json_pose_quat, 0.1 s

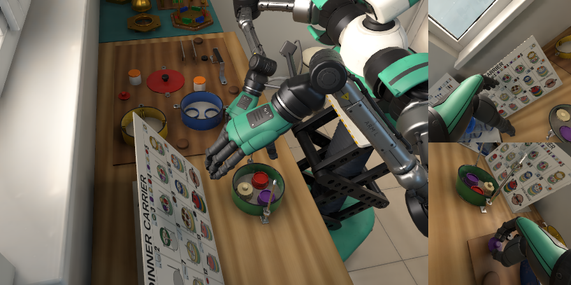R 400 20 31, -1 1 -100, 73 68 0, 23, tips 15 28 124, 24 66 125, 6 66 125, -10 40 66, -21 39 60. L 505 334 315, 0 0 -100, -100 0 0, 96, tips 15 12 123, 21 -106 124, 4 -106 125, -13 -107 122, -28 -104 102. Base. Camera 646 716 802, -15 -66 -74, -98 19 2
{"right": {"position": [0.400, 0.020, 0.031], "rotation": [0.005, -0.399, -0.917, -0.001], "gripper": 0.023, "thumb": [0.015, 0.028, 0.124], "index": [0.024, 0.066, 0.125], "middle": [0.006, 0.066, 0.125], "ring": [-0.010, 0.040, 0.066], "little": [-0.021, 0.039, 0.060]}, "left": {"position": [0.505, 0.334, 0.315], "rotation": [0.000, 0.707, -0.707, 0.000], "gripper": 0.096, "thumb": [0.015, 0.012, 0.123], "index": [0.021, -0.106, 0.124], "middle": [0.004, -0.106, 0.125], "ring": [-0.013, -0.107, 0.122], "little": [-0.028, -0.104, 0.102]}, "base": [0.000, 0.000, 0.000]}

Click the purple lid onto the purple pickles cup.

{"right": {"position": [0.400, 0.020, 0.032], "rotation": [0.004, -0.399, -0.917, -0.002], "gripper": 0.019, "thumb": [0.015, 0.031, 0.124], "index": [0.024, 0.062, 0.125], "middle": [0.006, 0.062, 0.125], "ring": [-0.010, 0.041, 0.065]}}
